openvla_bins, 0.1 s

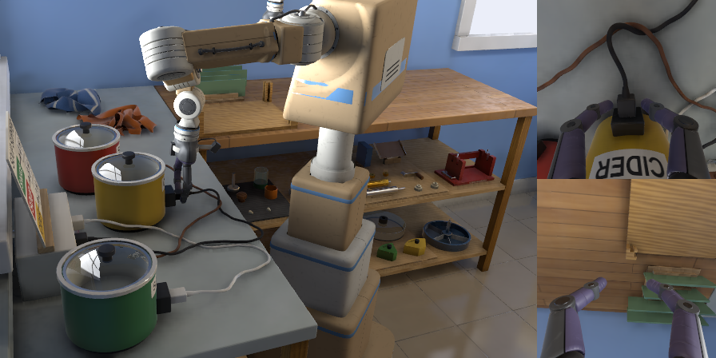R 10 -483 2124, -9 86 51, -91 14 -38, 58, tips 0 -37 146, 0 37 146. L -220 32 1427, -15 90 41, 36 44 -82, 40, tips 0 29 146, 0 -27 146. Base. Camera 738, 6 -89 -45

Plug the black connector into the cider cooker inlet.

128 128 128 128 128 128 118 128 128 128 128 128 128 130 120 126 128 128 128 127 128 138 128 128 119 127 128 128 128
